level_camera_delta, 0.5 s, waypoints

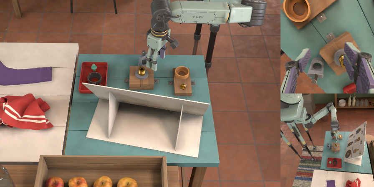R 84 1114 1101, -1 100 -1, -58 -1 -81, 65. Camera 1225, 1 77 64, 100 -1 0

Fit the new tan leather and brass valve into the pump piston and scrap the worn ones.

R604522507501500499500
